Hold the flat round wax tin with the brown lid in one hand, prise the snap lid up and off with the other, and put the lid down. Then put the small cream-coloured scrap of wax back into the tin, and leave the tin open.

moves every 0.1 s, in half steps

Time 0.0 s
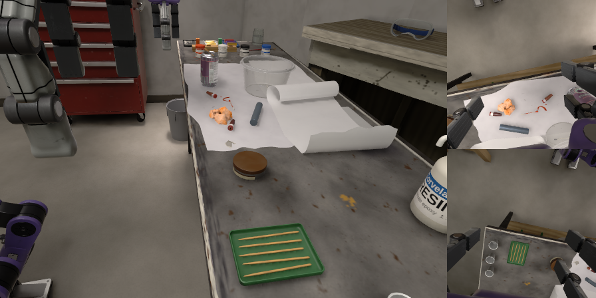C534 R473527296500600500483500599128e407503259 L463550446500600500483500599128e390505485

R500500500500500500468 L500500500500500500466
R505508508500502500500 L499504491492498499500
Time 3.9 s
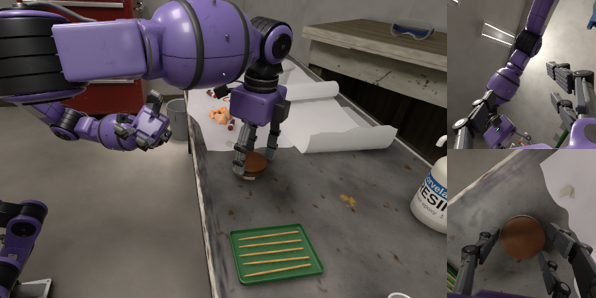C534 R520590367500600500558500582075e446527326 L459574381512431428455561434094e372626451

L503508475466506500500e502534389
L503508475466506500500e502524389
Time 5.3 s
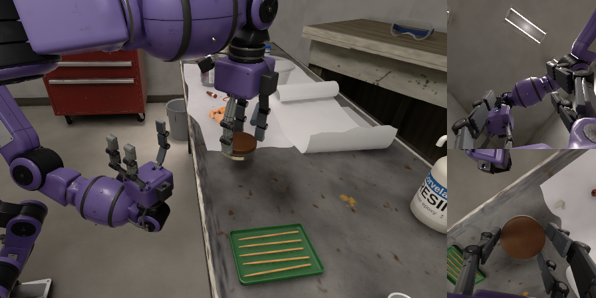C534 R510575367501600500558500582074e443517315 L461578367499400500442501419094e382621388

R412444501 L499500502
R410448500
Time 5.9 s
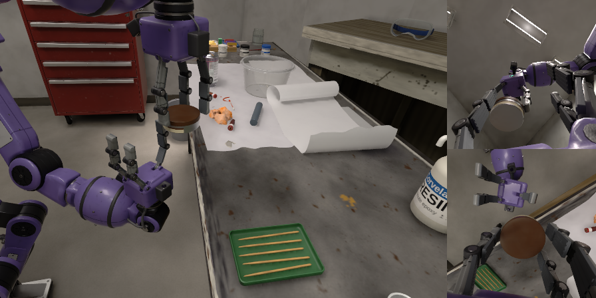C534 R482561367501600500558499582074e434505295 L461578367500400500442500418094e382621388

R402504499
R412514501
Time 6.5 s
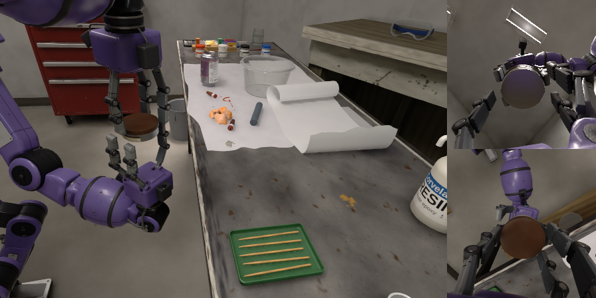C534 R461568366500600500558500582074e431505288 L461579367500400500442500418094e382621388

hold
L498500499500500500463
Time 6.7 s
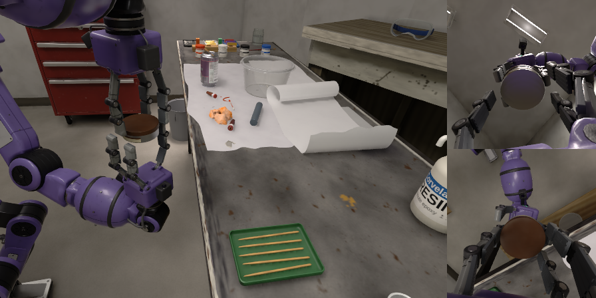C534 R460568366500600500558500582074e431505288 L461578367500400500442500418094e382621388

hold
hold
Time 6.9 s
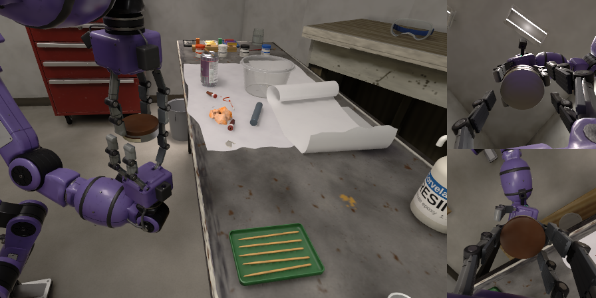C534 R460568367500600500558500582074e431505287 L461579367500400500442500418094e381621388

hold
hold
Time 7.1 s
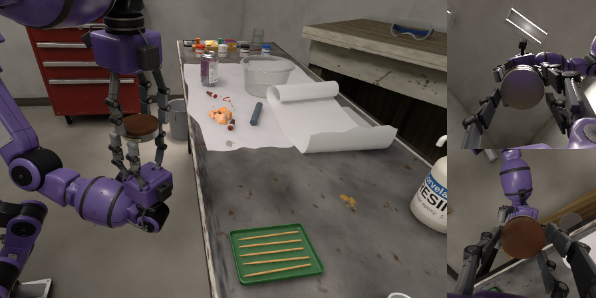C534 R460568366500600500558500582074e431505287 L461579367500400500442500418069e381621388

hold
hold
hold
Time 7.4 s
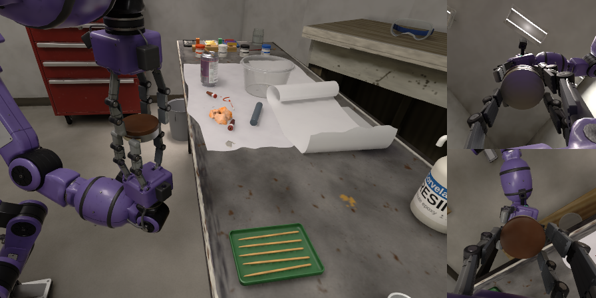C534 R460568367500600500558500582074e431505287 L461579367500400500442500418069e381621388

R500496500497500501500
R502492501495500502500
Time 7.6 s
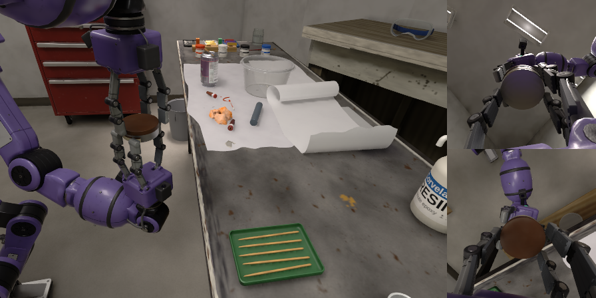C534 R460567367500600500558501582074e431505288 L461578367500400501442499418069e381621387

R501490503493500506500 L500500500
R499490502492500505500
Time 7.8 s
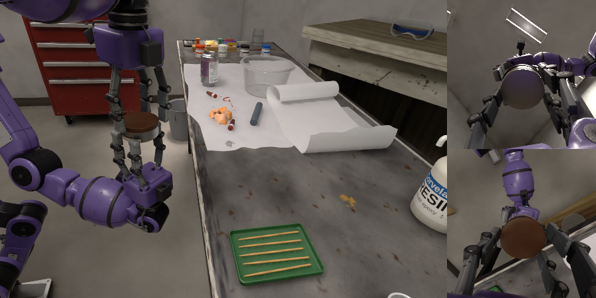C534 R461566367497600496558505581074e432504290 L461579367500400500442500418069e381621387

R500488500492500503500
R500484500
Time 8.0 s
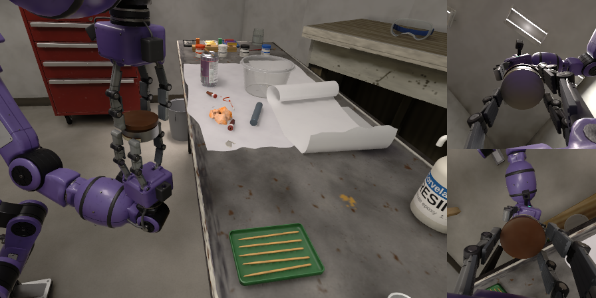C534 R461565367496600494558507581074e432504292 L461579367500400500442500418069e381621388

R500482500
R500484500
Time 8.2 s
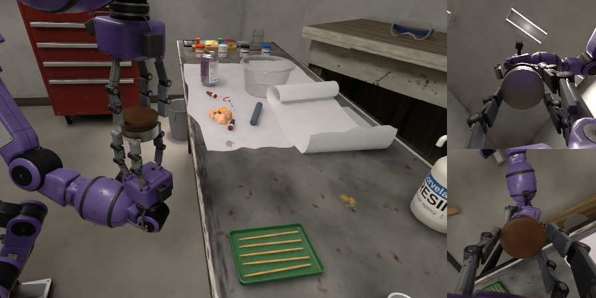C534 R461562367496600494558507581074e432503292 L461578367500400500442500418069e381621388

R500492500
hold
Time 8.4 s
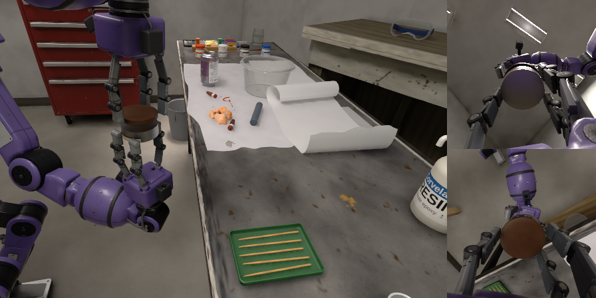C534 R461562367496600494558507581074e432503292 L461579367500400500442500418069e381621388

hold
hold
R519500490503500499500
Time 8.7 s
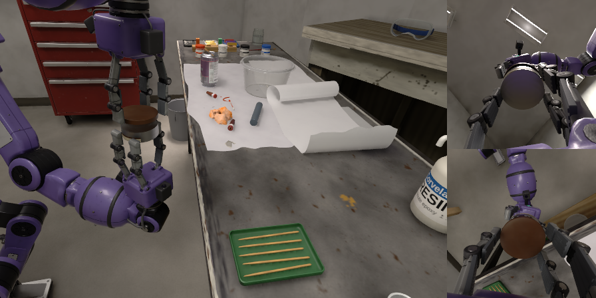C534 R461562367496600494558507581074e432503292 L461578367500400500442500418069e381621388

R539500481
R563500470505500498500
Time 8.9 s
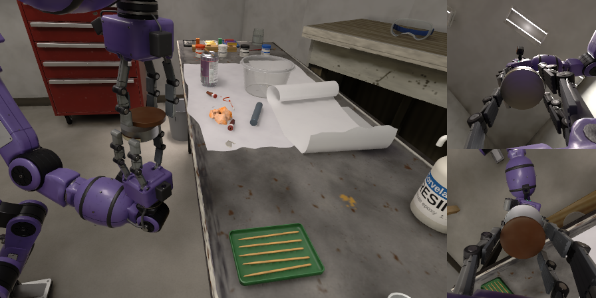C534 R467562364496600496558506582074e432504291 L461578367500400500442500418069e381621388

R580500464506500496500e503512493
R588504461504500495500e503510497
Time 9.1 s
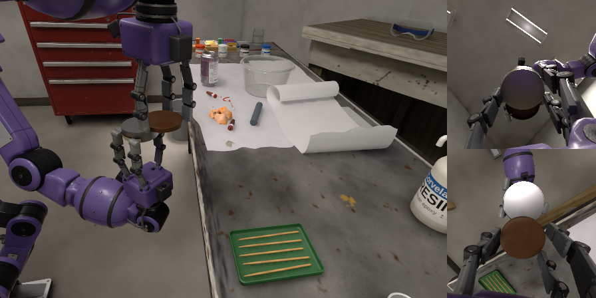C534 R474562361497600498558504582074e432505290 L461578367500400500442500418069e381621388

R590510460505500493500e505514498
R585526462e510522502
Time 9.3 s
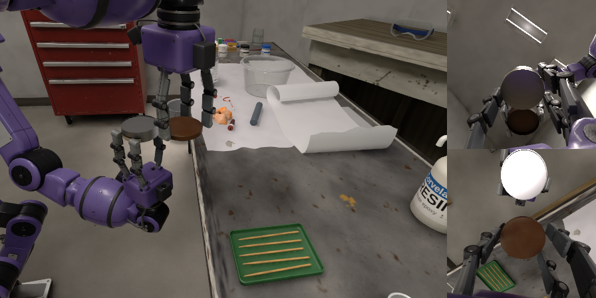C534 R486563355499600500558501582074e433507290 L461579367500400500442500418069e381621388

R578546464e515526510
R574560468
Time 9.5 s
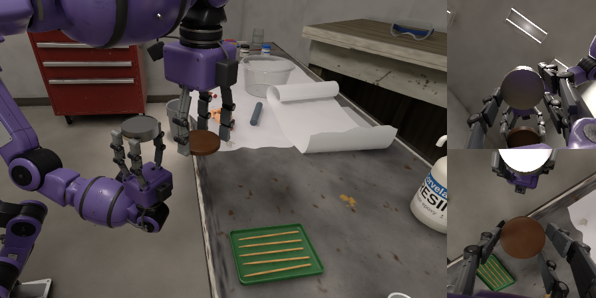C534 R494569351499600500558501582074e435510291 L461579367500400500442500418069e381621388

R572566470
R570566469
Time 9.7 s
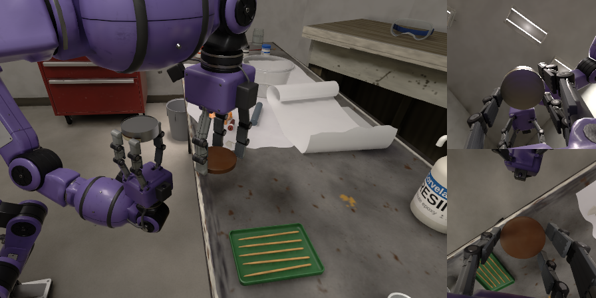C534 R502577348499600500558501582074e437514294 L461579367500400500442500418069e381621387

R565566469
R557566475
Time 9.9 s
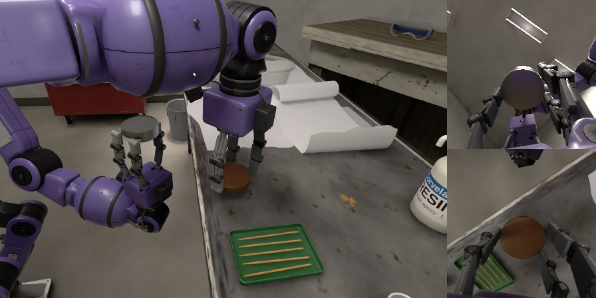C534 R509584344499600500558501582074e440519296 L461578367500400500442500418069e381621387

R543564482
R523550492
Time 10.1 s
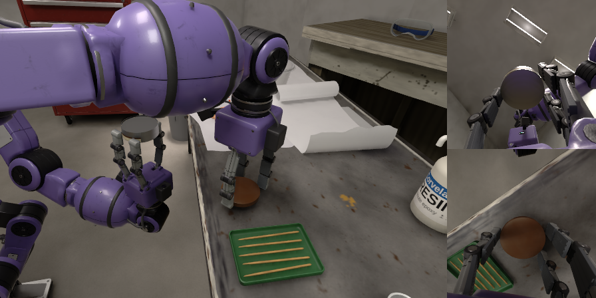C534 R513591342499600500558501582074e442523299 L461579367500400500442500418069e381621388

R505534498501500498516
R499516502
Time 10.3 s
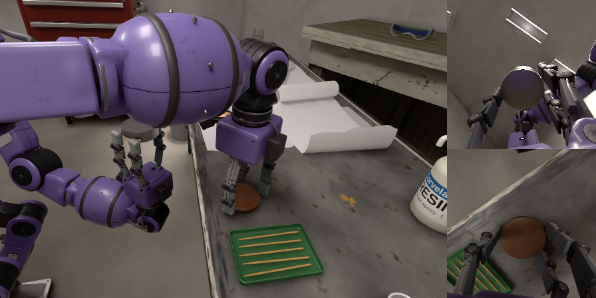C534 R513594342499600500558500582074e442525299 L461578367500400500442500418069e381621388

hold
hold
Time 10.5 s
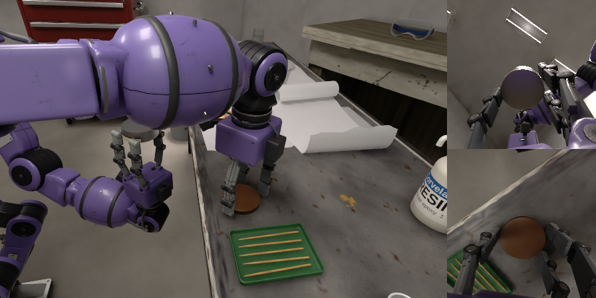C534 R514594342500600500558500582081e442526298 L461579367500400500442500418069e381621388

R500500500
hold
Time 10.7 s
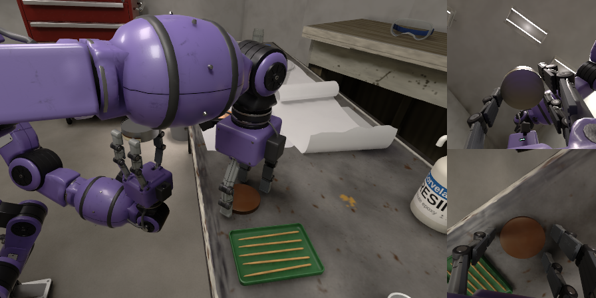C534 R514594342500600500558500582090e442526298 L461579367500400500442500418069e382621388

hold
hold
R499478502
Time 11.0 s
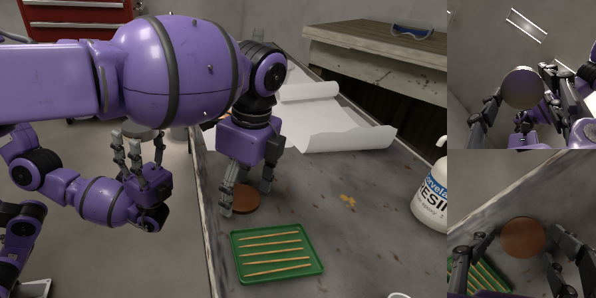C534 R513594342500600500558500582090e442526298 L461579367500400500442500418069e381621388

R494456504
R472436513e487460489 Le502500501
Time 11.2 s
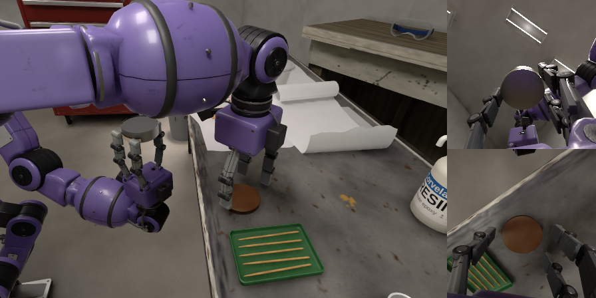C534 R512588343500600500558500582090e441523298 L461579367500400500442500418069e382621388

R448430523
R434428528
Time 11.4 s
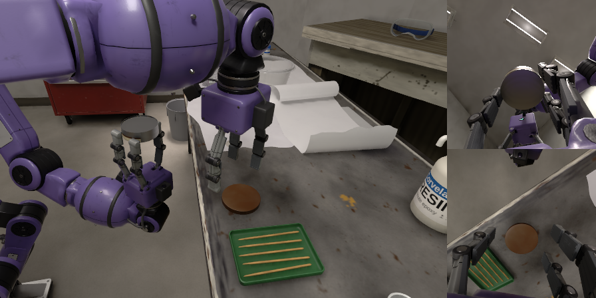C534 R508581345500600500558500582090e439518296 L461579367500400500442500418069e382621388

R428432532
R425434533
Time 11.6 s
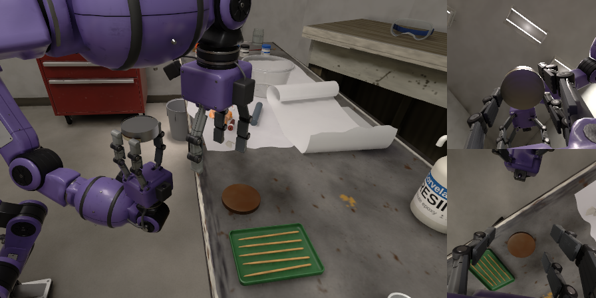C534 R498572350501600500558499582090e437514292 L461579367500400500442500418069e382621388

R424436535
R417450537e480466486
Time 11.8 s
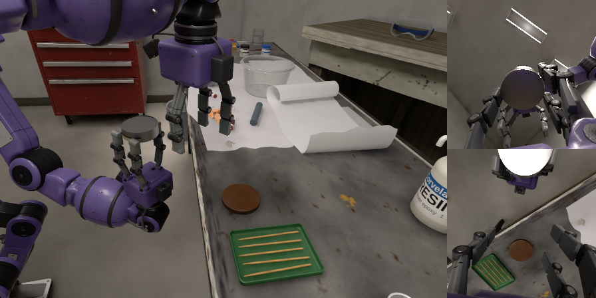C534 R491566353501600500558499582090e434510290 L461579367500400500442500418069e382621388

R410466540e481468488
R407484541
